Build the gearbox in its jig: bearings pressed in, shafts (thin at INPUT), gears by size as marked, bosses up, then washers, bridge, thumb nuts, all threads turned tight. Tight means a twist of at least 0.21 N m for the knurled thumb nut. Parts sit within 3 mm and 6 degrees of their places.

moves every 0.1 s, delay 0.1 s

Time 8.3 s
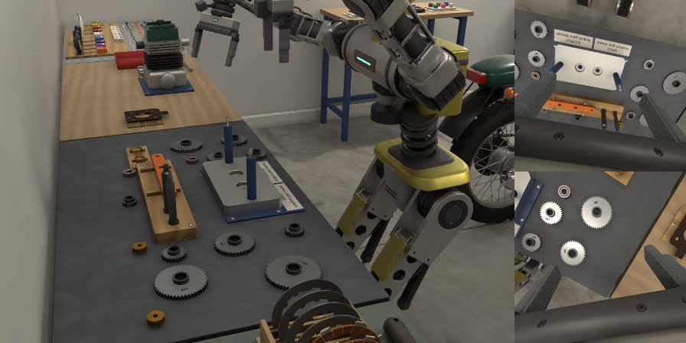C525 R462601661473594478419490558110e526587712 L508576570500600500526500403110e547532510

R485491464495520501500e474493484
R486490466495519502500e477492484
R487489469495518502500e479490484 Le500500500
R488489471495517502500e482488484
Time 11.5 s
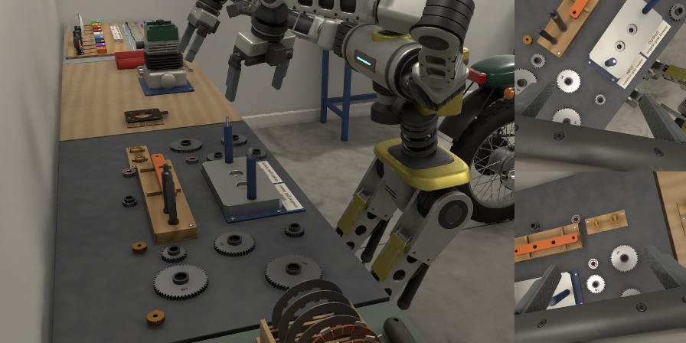C525 R449589630452587486472500596110e506573695 L494585525473594523566500575110e573543480

L489506465503457506500e515513487
L489506465502457507500e511512490
L490506465501457507500e508508494
L491506466501459507500e503507496
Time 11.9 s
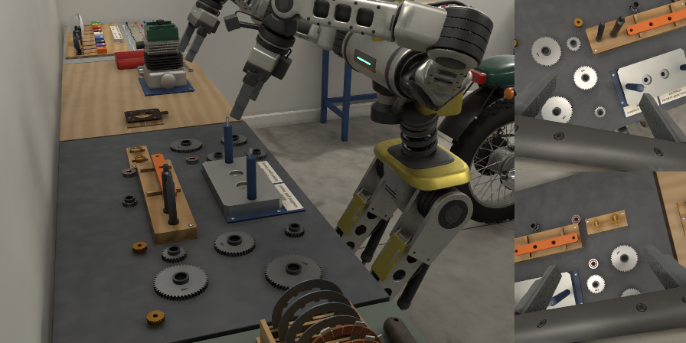C525 R449589630452587486472500596110e506573695 L490588510456590503509501600110e578548476

L493504472500467506500e499504498
L495503479500476504500
L497501488499487502500
hold
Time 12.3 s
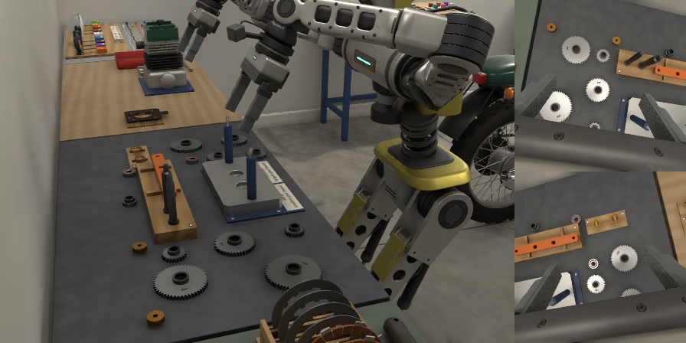C525 R449589630452587486472500596110e506573695 L487589500452587486472500596110e578549476

L500500500500499500500
hold
hold
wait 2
R495509494 L494507504
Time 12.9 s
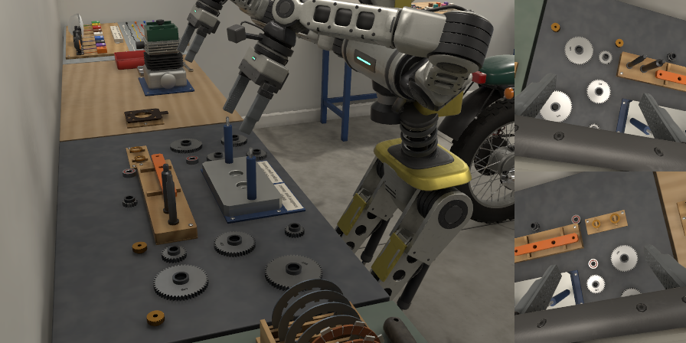C525 R449589630452587486472500596110e506573695 L487589500452587486472500596110e578549476

R488519488 L487515509
R480529483 L479524515
R476535479 L474529518500500500460
R475538477 L472531520500501500460
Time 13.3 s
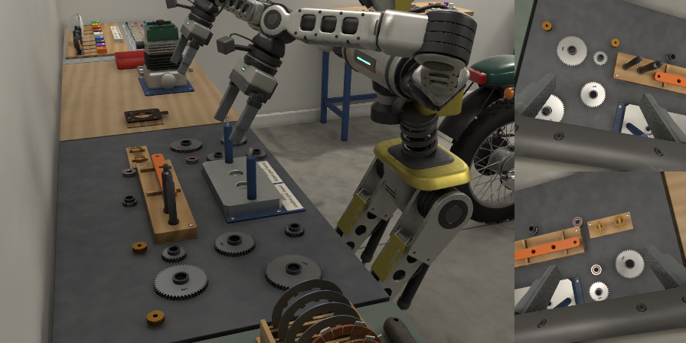C525 R442600623452587486472500596110e502577690 L479598506452587486471500596098e569548479

R474539476499500500460 L471532520500501500460
R474539476499500501460 L471532520500500500462e465502517
R475538477500500501460 L472532520e466504518
R475538477 L473531519500501501500e467507518
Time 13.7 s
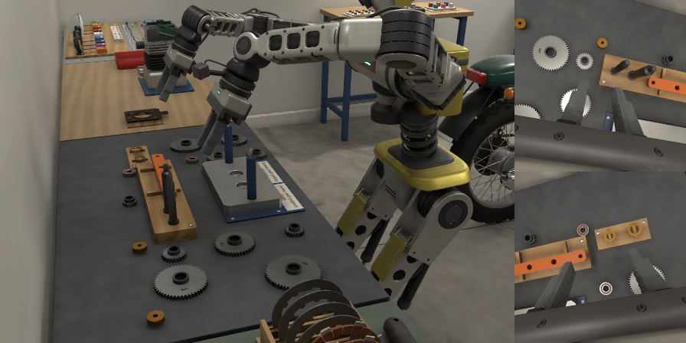C525 R431617614452587486472500596061e496583680 L467612515453587486472500596032e554549486

R474538476 L474529518
R474539476 L479524515
R474538477 L485517511
R475537477499501500500 L493508505
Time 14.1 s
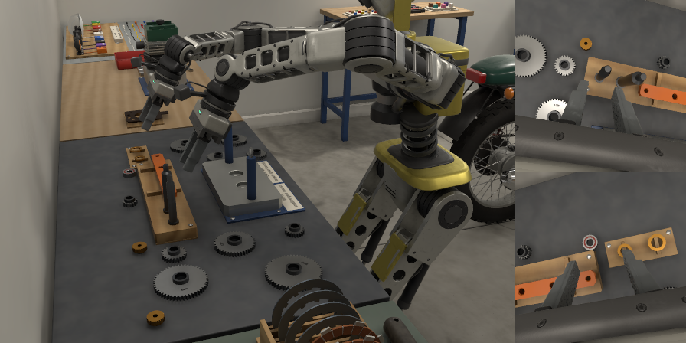C525 R419633604452587486472500596058e491589667 L458622521452587486473500596032e543553492

R477535478 L498502502
R481528482
R486520488500500501500
R492510494
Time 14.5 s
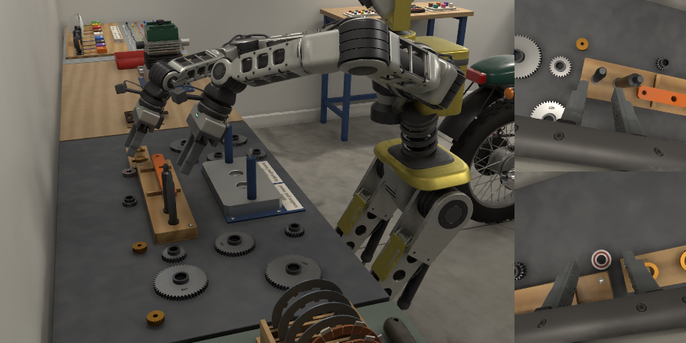C525 R411646596452587486473500596058e490595654 L458623522452587486473500596032e543554492

hold
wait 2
R500500500
hold
R500506500
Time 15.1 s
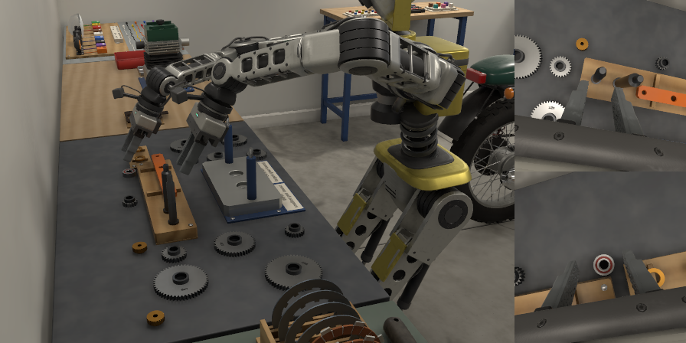C525 R411646596452586486473500596058e489595653 L458623522452587486473500596032e543554492

R499516499
R498523499
R499524500
R500519500
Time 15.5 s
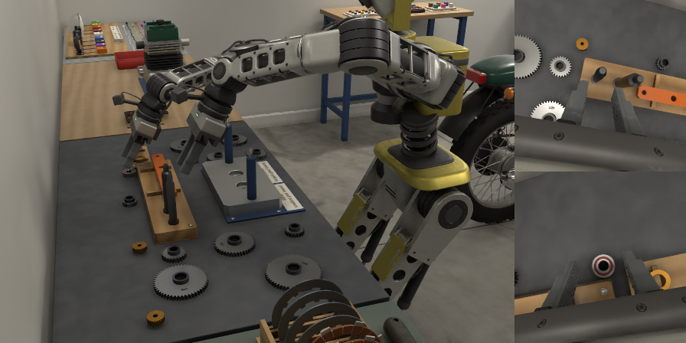C525 R410653596452587486473500596058e490599651 L458623522452587486473500596032e543554492

R500512500
R500505500
R500501500
hold
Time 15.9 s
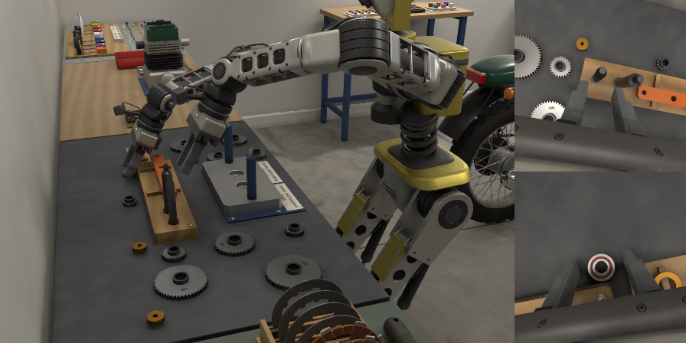C525 R410658595452586486473500596058e490601651 L458623522452587486473500596032e543554492

R500500500500500500460
R500500500500500500460
R500500500500500500460
R500500500500500500467
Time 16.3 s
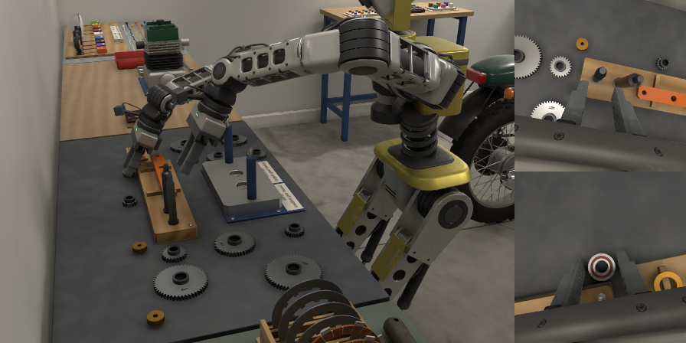C525 R410658596452586486473500596033e490601650 L458623522452587486473500596032e543554492

hold
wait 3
R499488497
R498477493
R501470484
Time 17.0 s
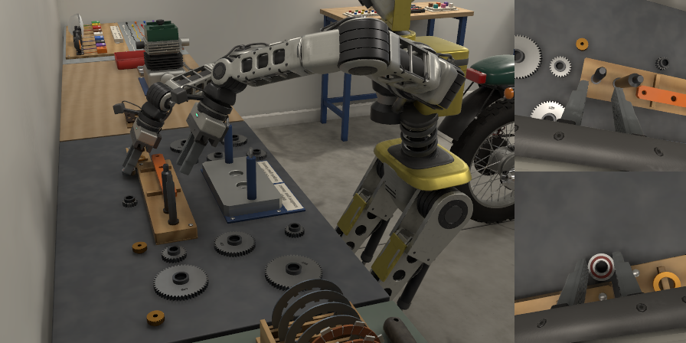C525 R410653594452586486473500596033e490598650 L458623522452587486473500596032e543554492

R507473477
R521476474
R534480476
R544485480
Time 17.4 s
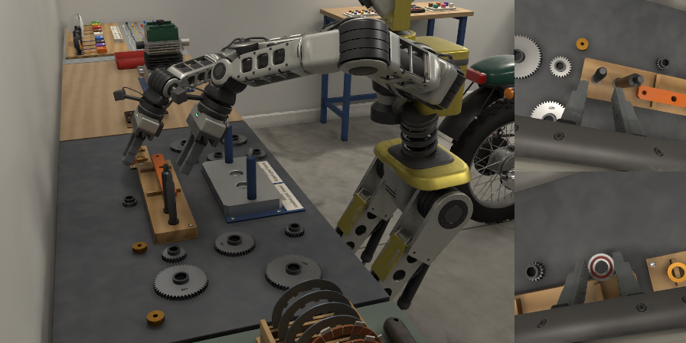C525 R418643584451586486473500596033e489594649 L458623522452587486473500596032e543554492

R548489483
R549495484
R549499484e500497505
R550502482
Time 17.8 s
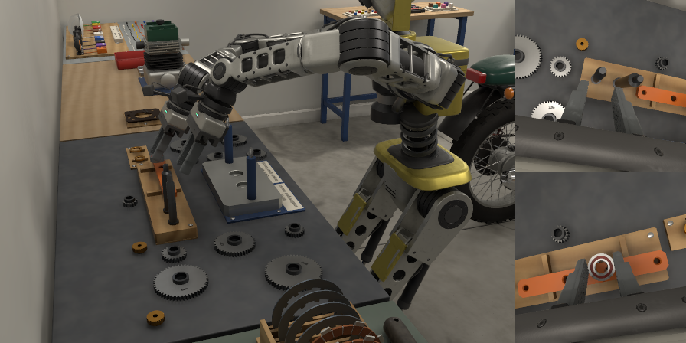C525 R438640577451586486473500596033e489593652 L458623522452587486473500596032e543554492

R549503481
R550504481500499499500
R550504483
R551503487
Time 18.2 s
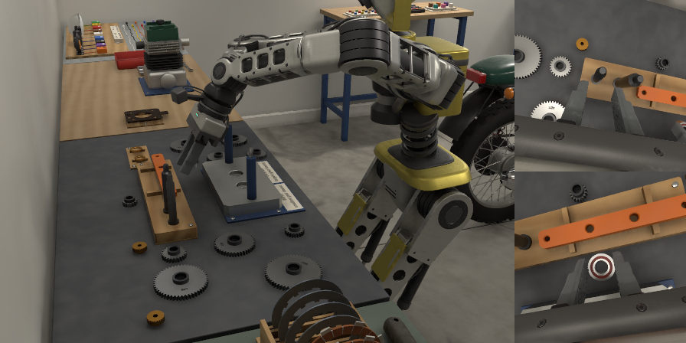C525 R459641569452586486472500596033e489594649 L458623522452587486473500596032e543554492

R551504490
R550506491
R547508490
R537508490
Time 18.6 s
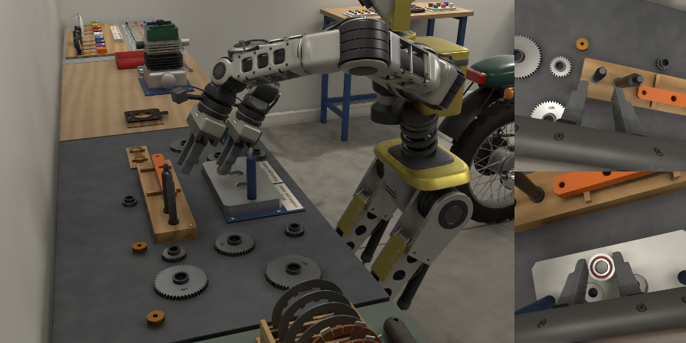C525 R480644564452586485472500596033e490597642 L458623522452587486473500596032e543554492

R526506491
R514504494
hold
R500500500
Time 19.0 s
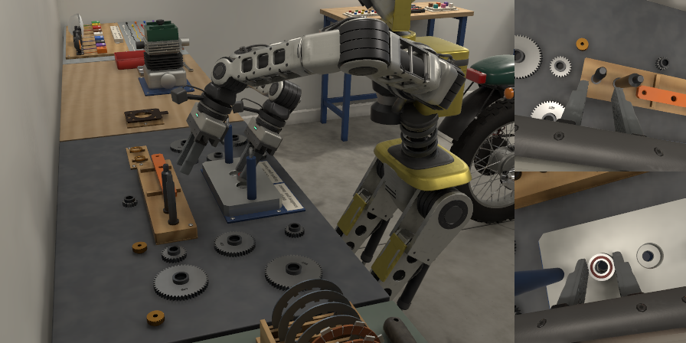C525 R487646562452587486472500596033e490598638 L458623522452587486473500596032e543554492

hold
R500500500
R499506500
R498511499
R498512499
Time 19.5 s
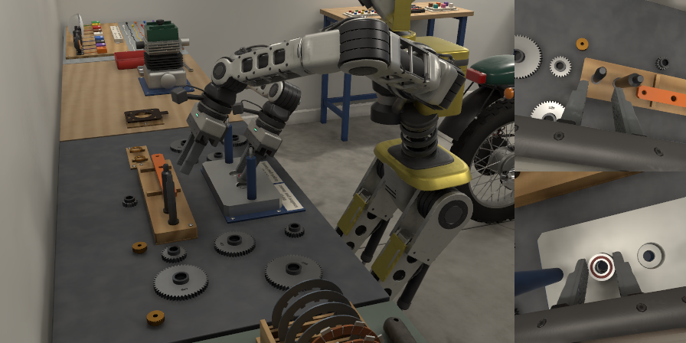C525 R487648561452587486472500596033e491600638 L458623522452587486473500596032e543554492

R500510499
R501507500
R500504500500500500511
hold
